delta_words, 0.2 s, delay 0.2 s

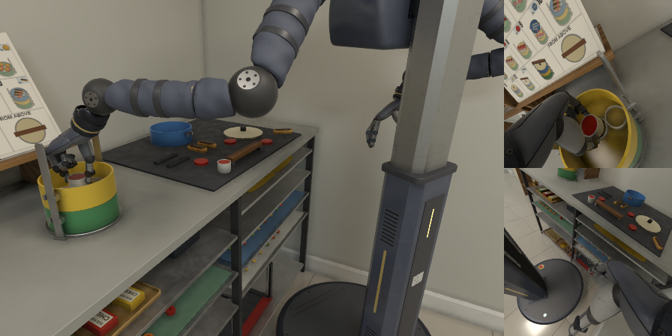R 458 374 1129, 15 92 -36, -97 21 12, 96, tips 15 -12 123, 21 106 124, 4 106 125, -13 107 122, -28 104 102. L -403 344 759, 0 100 0, 99 0 -17, 23, tips 15 -20 125, 15 -72 125, 6 -45 64, -10 -42 57, -22 -41 52. Base. Camera 1253, 0 39 92, 100 0 0

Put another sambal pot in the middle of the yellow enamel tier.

R right 0t500500500i500500500m500500500r500500500l500500500 L down 8 close 15t501491499i500508499m500500500r500501501l500500500 B500500500
